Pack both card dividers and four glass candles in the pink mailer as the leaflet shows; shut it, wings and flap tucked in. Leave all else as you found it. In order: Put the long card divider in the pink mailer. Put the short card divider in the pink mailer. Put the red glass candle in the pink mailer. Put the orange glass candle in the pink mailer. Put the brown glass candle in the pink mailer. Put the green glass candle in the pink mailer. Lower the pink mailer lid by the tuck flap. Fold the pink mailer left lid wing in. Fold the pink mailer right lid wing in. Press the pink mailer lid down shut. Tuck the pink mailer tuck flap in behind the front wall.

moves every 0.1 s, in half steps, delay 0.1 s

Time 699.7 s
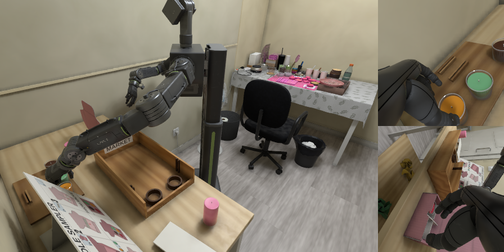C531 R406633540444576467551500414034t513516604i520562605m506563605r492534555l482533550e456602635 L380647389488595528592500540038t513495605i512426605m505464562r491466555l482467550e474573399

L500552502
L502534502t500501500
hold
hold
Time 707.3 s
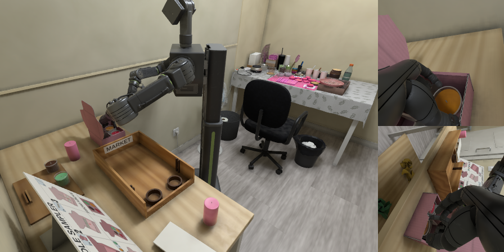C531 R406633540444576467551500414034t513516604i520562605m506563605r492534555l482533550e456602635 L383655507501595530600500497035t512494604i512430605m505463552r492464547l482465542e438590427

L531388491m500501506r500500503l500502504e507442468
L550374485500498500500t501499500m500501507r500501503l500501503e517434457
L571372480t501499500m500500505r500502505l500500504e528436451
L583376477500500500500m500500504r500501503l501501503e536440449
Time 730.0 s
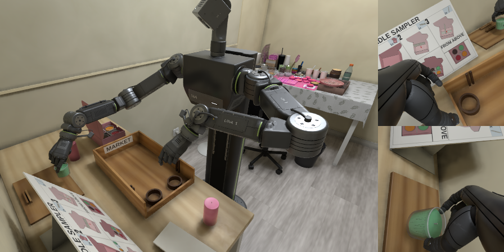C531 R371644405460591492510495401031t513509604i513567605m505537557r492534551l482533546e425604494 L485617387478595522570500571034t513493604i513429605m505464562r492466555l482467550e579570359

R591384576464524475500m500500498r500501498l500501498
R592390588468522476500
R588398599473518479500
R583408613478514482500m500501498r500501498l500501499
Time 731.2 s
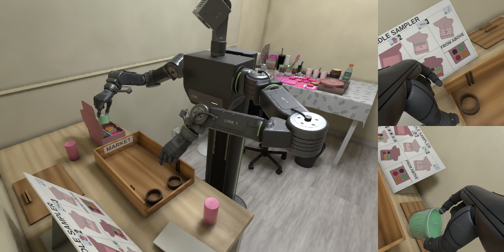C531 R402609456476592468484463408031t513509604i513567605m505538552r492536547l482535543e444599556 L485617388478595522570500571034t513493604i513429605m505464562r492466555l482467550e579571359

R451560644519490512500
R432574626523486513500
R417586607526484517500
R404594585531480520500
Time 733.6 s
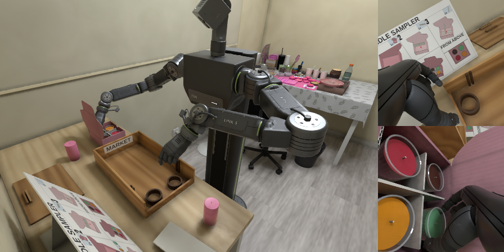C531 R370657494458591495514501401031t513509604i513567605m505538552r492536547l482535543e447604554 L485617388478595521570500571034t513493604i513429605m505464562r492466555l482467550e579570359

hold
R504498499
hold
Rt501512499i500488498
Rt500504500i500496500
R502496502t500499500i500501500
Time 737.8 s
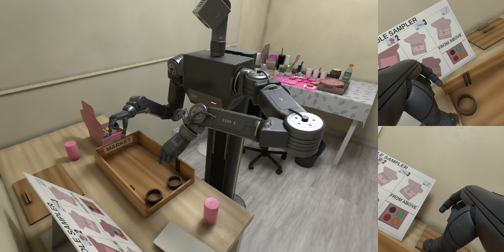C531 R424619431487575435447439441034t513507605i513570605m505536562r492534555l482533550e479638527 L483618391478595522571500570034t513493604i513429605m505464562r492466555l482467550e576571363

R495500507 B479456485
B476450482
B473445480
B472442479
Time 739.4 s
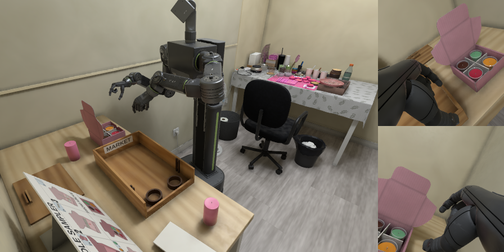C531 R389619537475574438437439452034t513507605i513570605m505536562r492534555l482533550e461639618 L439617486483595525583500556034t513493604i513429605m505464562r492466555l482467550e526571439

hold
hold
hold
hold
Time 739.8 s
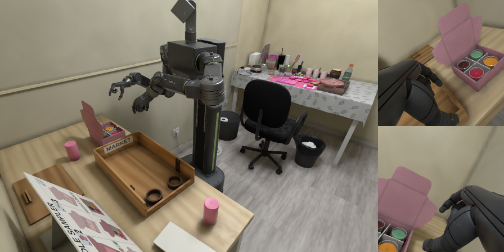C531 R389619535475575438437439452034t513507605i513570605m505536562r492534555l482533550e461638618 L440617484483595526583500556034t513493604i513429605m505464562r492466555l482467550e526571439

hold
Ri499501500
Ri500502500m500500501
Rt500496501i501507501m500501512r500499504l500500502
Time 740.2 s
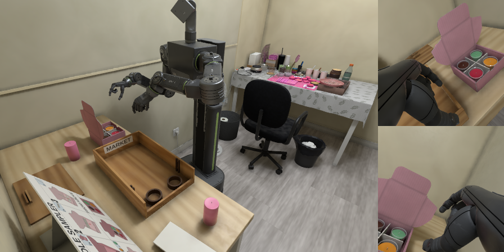C531 R389619536475575438437439452034t513507605i513571605m505536562r492534555l482533550e461638618 L440617485483595525583500556034t513493604i513429605m505464562r492466555l482467550e526571439

Rt500489500i503509500m499512529r499500522l501498513
Rt500485499i504514499m498538539r496526544l499510534
Rt500487498i503509499m499545529r498551540l494538538
Ri502507498m500538512r499549521l493555520
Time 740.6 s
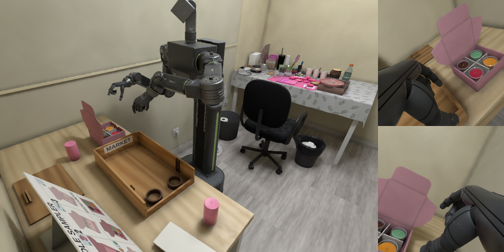C531 R389619536475575438437439452049t513500605i515579606m504542585r491532571l483530559e461638618 L440617485483595525583500556034t513493604i513429605m505464562r492466555l482467550e526571439

Ri501503499m500520501l494543501
Rm500510499r500512499l499520494
Rr500508499l501506497
Li500499500m500500501
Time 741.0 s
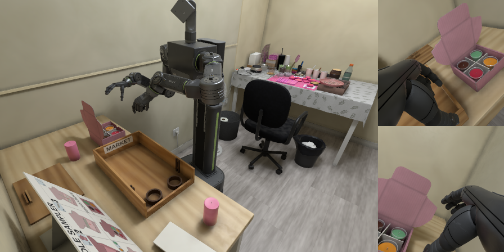C531 R389619536475575438437439452081t513490603i517589604m504587605r490584603l475584588e461638618 L440617485483595525583500556034t513493604i513429605m505464562r492466555l482467550e526571439

Rl500501499 Lt500505501i501494501m500499512r500500503l500500501
Lt500511500i503488500m499486531r499500522l501503512
Lt500515499i504488500m498465539r496474544l499490534
Lt500512498i504489498m499454528r498452541l495461538
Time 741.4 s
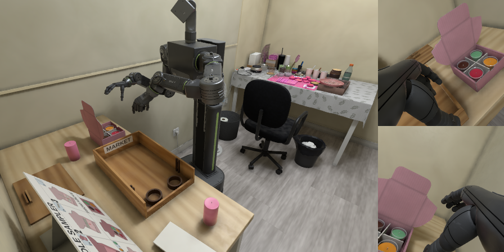C531 R389619536475575438437439452081t513489603i518589604m504590605r490590602l477586587e461638618 L440617485483595525583500556044t513498605i514422606m505462577r492468563l482469554e526571439

Lm500463512r499446521l491445521
Lm500479501r501471503l494456501
Li500497499m500490499r500487498l500482495
Lt500501500m500496499r500495499l501494497
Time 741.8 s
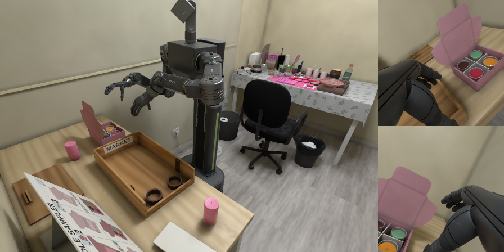C531 R389619536475575438437439452081t513489603i518589604m504590605r490590602l477585587e461638618 L440617485483595525583500556081t513510603i518414605m504415606r490415603l475418589e526571439

Ll501497498
hold
Rt500501500i500498501m500499500r500499500l500501500
R483500496t500506501i500490501m500493500r500494500l500494503 L496498499497506505500
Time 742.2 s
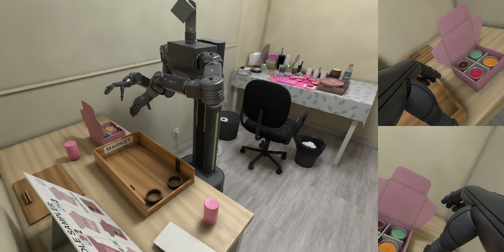C531 R389619536475575438437439452081t513489603i518589604m504590605r490590602l477585587e461638618 L440617485483595525583500556081t513511603i518412604m503411605r490410602l477414587e526571439

R454504488500502500500t500511501i500485501m500488500r500488500l500490504 L485496495495514513500
R416508474500504498500t500515501i500488500m500487500r500488500 L469494489491526525500
R384516458500506498500t500513500i500490500m500487500r500489500l500492502 L453492484488536536500
R365520446t500505500i500495500m500495500r500494500 L440490481486538546500
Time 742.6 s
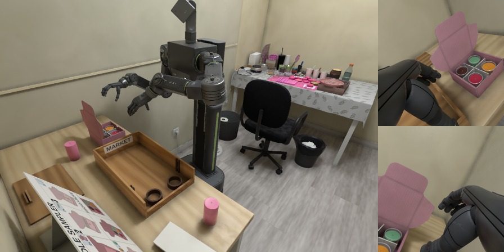C531 R381620533475575438436440453060t513503605i517574605m504577605r490577602l477575591e456638616 L436617484477594524587509548081t513511603i518412604m503411605r490410602l477414587e527571439

R356524436500504500500t500505500i500496500m500495500r500495500l500497500 L430490481485538553500
R357526428t500505500i500499500m500499500r500496500 L420488483483532559500
R363528418t500510500i500497500m500498500e398460412 L411488487481526562500
R374530403t500501500i500499500 L401488496479512562500
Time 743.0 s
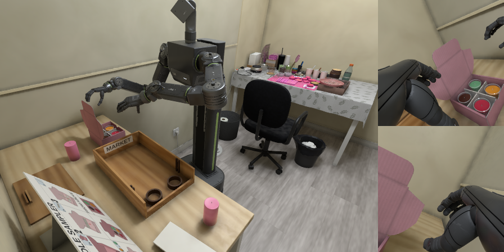C531 R358625522475575439435440453048t513510604i517569605m504571605r490571602l477571592e438635606 L423615480456587523588537528081t513511603i518412604m503411605r490410602l477414587e529576439

R391532387498500502500m500498500 L393488506477498561500
R418530383i500501500 L391488516476480557500e420624555
R450524388501498504500 L393486526472464549500
R475516417 L401482533472452541500
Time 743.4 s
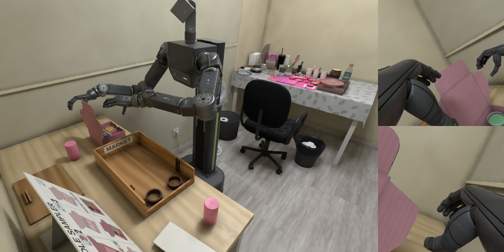C531 R340630505475574438435440453046t513510604i517568605m504569605r490570602l477571592e424627591 L405613481431572512572566522081t513511603i518412604m503411605r490410602l477414587e521591444

R493508450 L410482539471446533500
L421482540471440525500
L429484541469438517500e376548604
R502498498 L439486536472442511500
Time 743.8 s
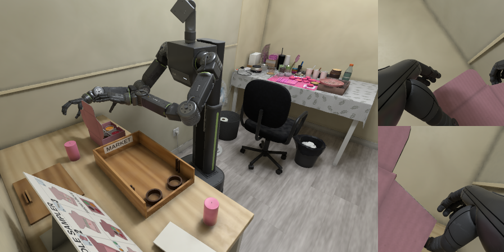C531 R338632497475575438436439453047t513510604i517569605m504569605r490570602l477571592e420623583 L390610485421558480553580528081t513511603i518412604m504411605r490410602l477414587e503606457

L450486532475448508500
L466488524480462504500e431516577
L483492514
hold
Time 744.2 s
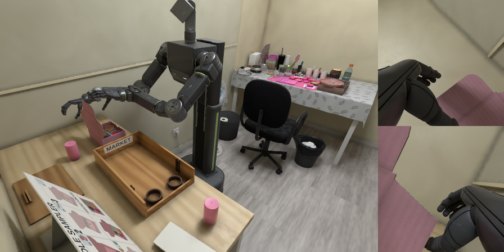C531 R338632496475575438436439453047t513510604i517569605m504569605r490570602l477571592e420623582 L382609489428551453542586529081t513511603i518412604m504411605r490410602l477414587e487610472

hold
hold
hold
L500500500
L491502488500498500500
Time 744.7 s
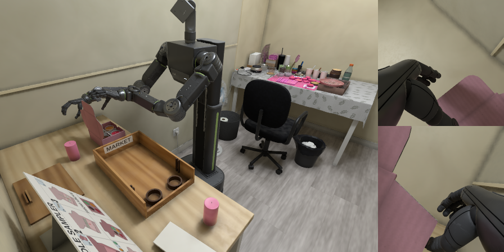C531 R338632496474575438436439453047t513510604i517569605m504569605r490570602l477571592e420623582 L382608489429550450541587529081t513511603i518412604m504411605r490410602l477414587e486611474

R502496502 L477508472
R502496500498500500500 L463514453
R500496500 L453522445
L461528453
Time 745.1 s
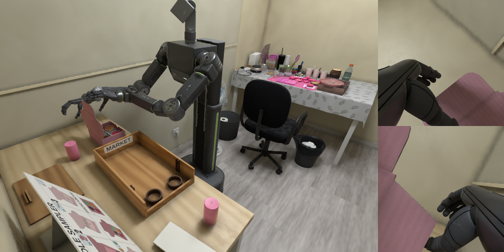C531 R338632497474574438436439453047t513510604i517569605m504569605r490570602l477571592e420623582 L378610486430550449541587529081t513511603i518412604m504411605r490410602l477414587e484610475

L477534470500500502500
L499534494497500505500
L515530513494500510500e504512509
L527524527489500515500e507516511
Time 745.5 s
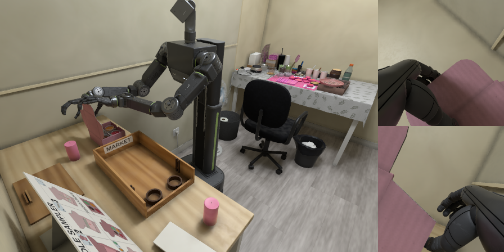C531 R338632496474574438436439453047t513510604i517569605m504569605r490570602l477571592e420623582 L373615480429549449540587529081t513511603i518412604m504411605r490410602l477414587e483610477

L533524536484500520500
L538530543481500527500e514534528
L541540546478500530500e518546543
L539558545481500527500i500504501e521554557
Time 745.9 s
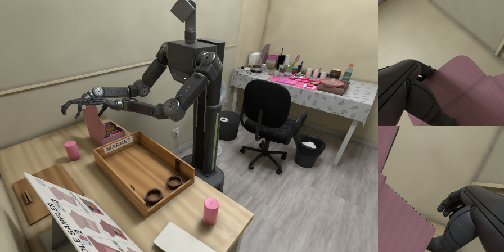C531 R338632497474574438436439453047t513510604i517569605m504569605r490570602l477571592e420622582 L378618485425538446531593522081t513511603i518408603m504411605r490410602l477412586e485613479

L531576536486500522500i500505502l499500500e521556565
L519582520491500514500i500504501e515548568
L508580510i500502501e507536566
L505558503497500505500e501522549
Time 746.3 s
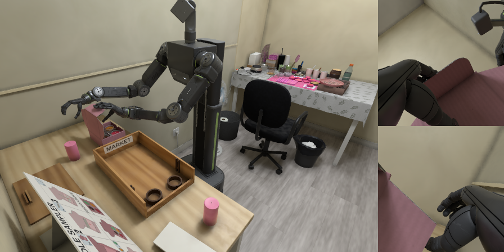C531 R337632496474574438436439453047t513510604i517569605m504569605r490570602l477571592e420622582 L382628490421523443518597514081t513511603i518412605m504411605r490410602l477413586e488622488

Le498510529
R502498500500498500500 L502514500l500499500
R502498500 Li500501500
Lm500501501
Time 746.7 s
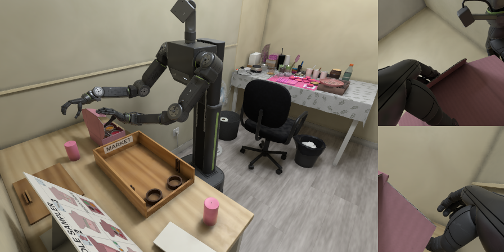C531 R338632497474574438436439453047t513510604i517569605m504569605r490570602l477571592e420622582 L383635491421520442516598512081t513511603i518411604m504410605r490410602l477413586e488625494

hold
Li500499500
L504498499t500498500i499500500r500502500l500501501
L511482495506500492500t500493501i499500500m500501500r500507500l500505503
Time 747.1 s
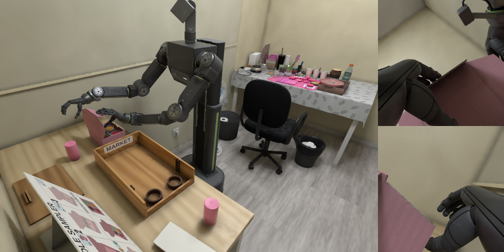C531 R338632497475574438437439453047t513510604i517569605m504569605r490570602l477571592e420622582 L382635491421520442516598512081t513511603i518413605m503410605r490410602l477412586e488625494

L522462489513500483500t500488501i500501500r500512500l500509504
L538440479521500473500t500485501r500499500l500509504
L555424469529500465500t500487500l500508503
L572428455539502465500t500497500i500501500m500503500r499500500l500497499
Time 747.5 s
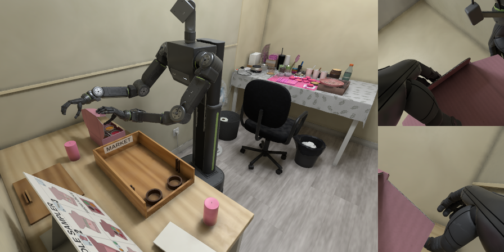C531 R337632497475574438437439453047t513510604i517569605m504569605r490570602l477571592e420622583 L384632490422527443522596516076t513501604i517415605m504410605r490417602l477419589e493626489

L583440440548506467500t500494500i500505501m500506500r500501500l500496499e582506436
L579458423551506472500t500493500i500506500m500507500l500499500e575494432
L567472407550502478500t500491500i500505499m500506500r500501500e562482431
L541480390544496484500t500501500i500494498m500501500r500501500l499500500e539474438
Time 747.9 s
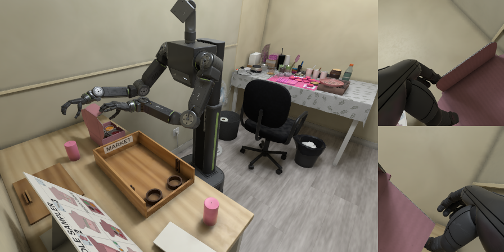C531 R338632497475574438437439453047t513510604i517569605m504569605r490570602l477571592e419622583 L397623481431557456542582539057t513490605i517424608m504416605r490414602l477419590e506628480

L516486380537490490500t500503500i500494498m500504500r500506500l500504501e515470447
L494494382529488493500i500501499m500509500r500511500l500505502e496470462
L480506394524486497500i500509499m500512500r500512500l500505501e482474475
L471522418516486498500i500509499m500505500r500510500l500504500e474482492
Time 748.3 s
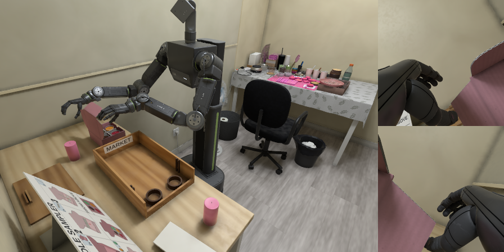C531 R338632496475574438437439453047t513510604i517569605m504569605r490570602l477571592e420622583 L401621463437571468546567558055t513490605i517421606m504422605r490421602l477425592e511624471

L466538440510488500500i500502500m500504500r500505500
L462550457506490499500t500499500i501500500m500501500r500503500
L462556468504490499500t500493499i500503500m500502499
L471544480t500501500i500503500m500501500
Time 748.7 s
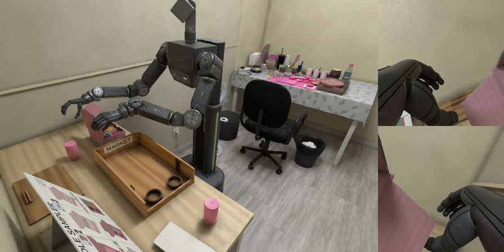C531 R338632496475574438437439453047t513510604i517569605m504569605r490570602l477571592e420622583 L395626451440574470543562566048t513490605i517428605m504430605r490430602l477429592e507621470

Lm500501500
hold
hold
hold
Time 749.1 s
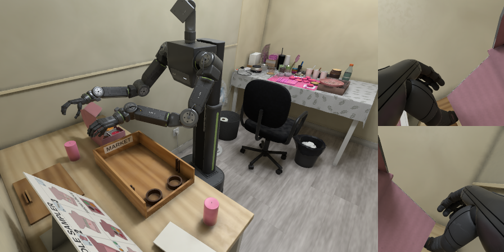C531 R338632496475574438437439453047t513510604i517569605m504569605r490570602l477571592e420622583 L392632448441574469541561568047t513490605i517431605m504431605r490431602l477429592e503622473

L500500502
hold
R507498503 L501500506
R518498506500502500500 L504500516
R527498512 L508500525
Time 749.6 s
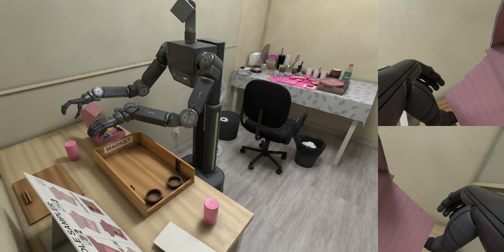C531 R338632497475574438437439453047t513510604i517569605m504569605r490570602l477571592e420622583 L391632449441574468541561568047t513490605i517431605m504431605r490431602l477429592e503622473

R533498519500504500500 L513498530
R534500523e526524523 L518498533502498502500
R537500527502506500500e527526527 L523500538502494500500
R541500528504506499500 L524500542
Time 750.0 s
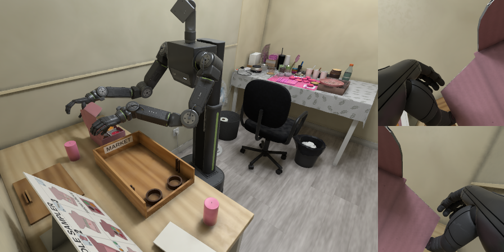C531 R343632499474574438436439454047t513510604i517569605m504569605r490570602l477571592e424626585 L393632453441574469541561568047t512490605i517431605m504431605r490431602l477429592e504623474

R547500528504504499500 L523500548502496498500
R552500523506496499500e522518534 L518500553503502495500t502500500e506508509
R554496512508484498500e499504543 L508496556503514493500t504500500
R556492502508470498500t504499500 L496492556502528491500
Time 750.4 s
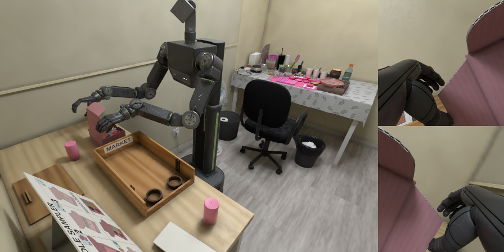C531 R349632503473576440435440454046t509510604i517569605m504569605r490570602l477571592e429630589 L396632459443575468540560569047t509490604i517431605m504431605r490431602l477429592e506626477

R556490492508458500500t504499500 L487488552502542489500t505501500
R551488489508452500500t504499500 L484486549500548492500
R544486488506452501500 L485486540501548494500
R533486491504460499500 L491488531501540496500
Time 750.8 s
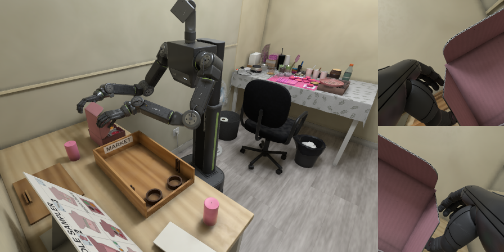C531 R358631502486579440447443437047t513509604i517569605m504569605r490570602l477571592e424628598 L394631469441579481558557558047t513491604i517431605m504431605r490431602l477429592e506624473

R521490495
L498494511
L501496504
R504496501500498500500t502501501 L500498502500502500500t502499501
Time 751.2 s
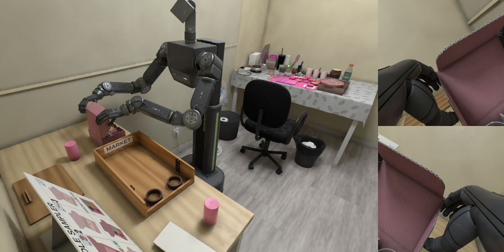C531 R362630501495580440456444430048t513509604i517569605m504569605r490570602l477571592e419624601 L393630473441580490566556550048t513491604i517431605m504431605r490431602l477429592e507621469

R502498502 L502498502
hold
Lt501499500
R506498501500496500500t502499500i500502500m500501500r500501500l500501500 L501498504500504500500t501501500i501499500m500499500r500498500l500498500
R516498498502486500500 L499498515500514500500i501498500
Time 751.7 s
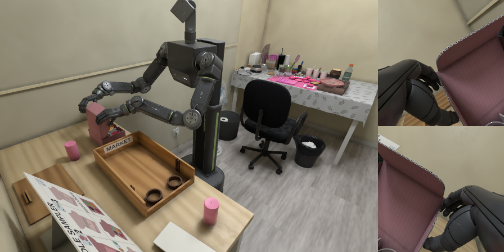C531 R362630501495580440457444429047t513509605i517569605m504569605r490570602l477571592e419624601 L393630473441580490567556550047t513491605i517431605m504431605r490431602l477429592e507621469

R527502500500476500500t501499499i500501500l500501500 L499502525498524500500
R534508507496470501500 L506506536499530506500
R538516514488472501500 L513514540497528513500t501501500r500501500
R538524524478480501500 L523524538497520521500t500496500i500503500m500501500r500502500l500504500
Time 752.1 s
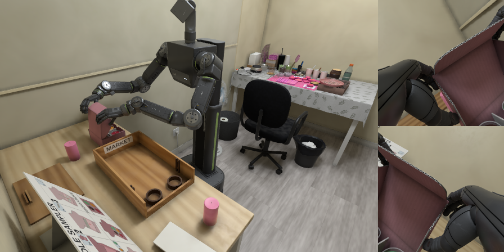C531 R365630501501580440464444425050t513508604i517571605m504570605r490571602l477573592e417623602 L393631476440580496571556542050t513492605i518429605m504430605r490429602l477427592e508620467

R534532531472488502500 L532530534496512526500t500491499i499505500m500502500r499500500l499500500
R527538537472492502500 L537532527496506526500m500503500r500505500l500504500
R521542536481490506500 L539516520495500522500i500505500m500504500r500507500l500506500e549542544
R516540533494482518500 L540486515492490512500m500504500r500508500l500508500e535526529
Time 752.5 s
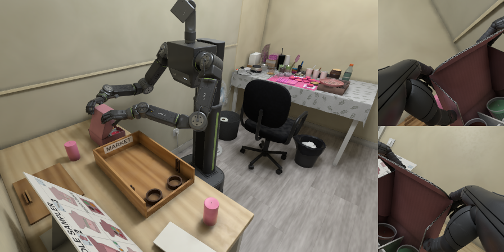C531 R371635505507571430472434430050t513508604i517571605m504570605r490571602l477573592e423627605 L397634481430572500567566534042t512487604i517431605m504432605r489431602l477430592e516626471

R512534528506472527500t501500501 L537454520489480505500t501499500i500504500m500503500r500506500l500506500e515518523
R507524523518464535500 L532434540486470501500t501503500i500499500m500499500r500497500l500495500e492520537
R502512516522464534500 L519432559484466502500t500508500i500494500m500494500r500491500l500492500
R498506511518472527500t499500500i500497500 L505446577484470502500
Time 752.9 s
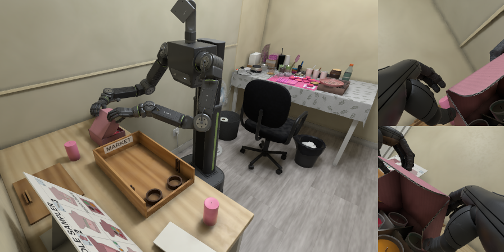C531 R373641510507572431490432427051t514508605i517572605m504570605r490571602l477573592e425628606 L402630485427568491561571536037t513485604i518436605m504435605r489438602l477436592e520630476

R498502509512482518500 L490464582484476502500t500504500l500496500
Ri501497500 L481482578486482503500
R503500503i501497500 L479494562
L486498540494494501500
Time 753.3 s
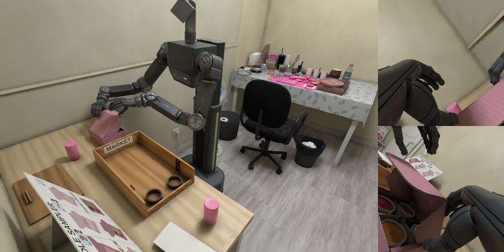C531 R372642511506578438507438422051t513508605i517572605m504570605r490571602l477573592e420625606 L402623496429565474555574538049t512492604i518430605m504430605r489430602l477428592e513634489

hold
Ri500496500
hold
R502498500
